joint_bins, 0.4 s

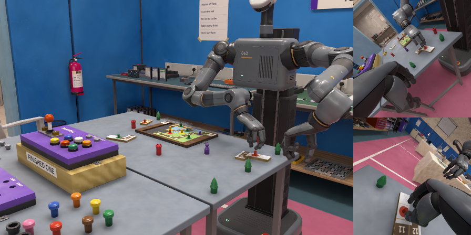R joints 36 21 -64 111 39 -63 5, 407 151 56, 1 5 -100, 23 97 5, 19, tips 17 29 124, 25 65 124, 6 64 125, -13 40 66. L joints 70 64 -78 52 136 -86 -104, 592 397 120, 0 -1 -100, 17 99 -1, 34, tips 17 -21 123, 26 -72 125, 6 -72 125, -13 -40 66. Torso joints 643. Base. Camera 1618 742 511, -74 -62 -25, -64 77 0

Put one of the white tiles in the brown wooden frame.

124 125 123 117 123 138 125 30 128 132 128 128 125 128 128 123 128 128 128 128 128 128 128 128 128 128 128 93 128 128 128 128 128 128 128 128 128 128 128 128 128 128 128 128
